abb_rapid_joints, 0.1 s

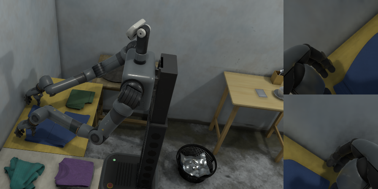R joints 45 12 -43 54 11 -57 52, 720 -77 54, -1 -1 -100, 100 -7 0, 49, tips 17 14 124, 27 79 125, 6 79 125, -16 80 121. L joints 23 14 -19 79 8 -61 20, 662 184 55, 0 0 -100, -100 7 0, 49, tips 17 -14 124, 26 -79 125, 6 -79 125, -16 -80 121. Torso joints 712. Base. Camera 63 1248 1384, -3 -76 -65, -99 -6 12
T_ROB_R: MoveAbsJ [45.0,11.7,-43.2,54.5,10.8,-56.8,51.7], vmax, fine, tool0;
T_ROB_R: g_MoveTo 48.8;
T_ROB_R: Set_thumb [17.0,13.9,123.7];
T_ROB_R: Set_index [26.5,79.3,124.6];
T_ROB_R: Set_middle [5.6,79.2,124.6];
T_ROB_R: Set_ring [-15.5,79.7,121.2];
T_ROB_L: MoveAbsJ [23.3,13.6,-18.6,79.2,8.4,-61.3,20.3], vmax, fine, tool0;
T_ROB_L: g_MoveTo 48.7;
T_ROB_L: Set_thumb [17.0,-13.9,123.8];
T_ROB_L: Set_index [26.5,-79.0,124.8];
T_ROB_L: Set_middle [5.6,-79.1,124.6];
T_ROB_L: Set_ring [-15.5,-79.9,121.1];
Set_torso [712.5];
Set_base [0.0,0.0,0.0];

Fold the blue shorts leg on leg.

T_ROB_R: MoveAbsJ [45.0,11.5,-43.3,54.0,10.7,-56.4,51.7], vmax, fine, tool0;
T_ROB_R: g_MoveTo 49.0;
T_ROB_R: Set_thumb [17.1,13.5,123.9];
T_ROB_R: Set_index [26.6,78.9,124.9];
T_ROB_R: Set_middle [5.6,79.1,124.7];
T_ROB_R: Set_ring [-15.8,79.2,121.2];
T_ROB_L: MoveAbsJ [23.3,13.5,-18.7,78.9,8.3,-60.9,20.3], vmax, fine, tool0;
T_ROB_L: g_MoveTo 48.9;
T_ROB_L: Set_thumb [17.1,-13.6,123.9];
T_ROB_L: Set_index [26.6,-79.2,124.8];
T_ROB_L: Set_middle [5.6,-79.0,124.7];
T_ROB_L: Set_ring [-15.8,-80.1,121.1];
